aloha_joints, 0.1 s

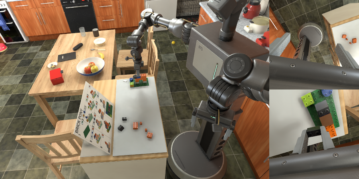R joints 91 74 -112 120 -71 -10 -20, 362 -464 144, 0 0 -100, -42 -91 0, 30. L joints 153 51 -121 135 -80 41 -154, 350 339 462, 0 0 -100, 64 -77 0, 110. Torso joints 881. Base. Camera 701 633 1078, -19 -70 -69, -94 33 -8
[2.675, 0.895, -2.105, 2.351, -1.396, 0.722, -2.685, 1.00, 1.588, 1.292, -1.954, 2.102, -1.246, -0.182, -0.354, 0.28, 0.881, 0.000, 0.000, 0.000]

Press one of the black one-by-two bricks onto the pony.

[2.674, 0.895, -2.106, 2.349, -1.396, 0.720, -2.687, 1.00, 1.586, 1.394, -1.954, 2.127, -1.249, -0.192, -0.554, 0.01, 0.880, 0.000, 0.000, 0.000]
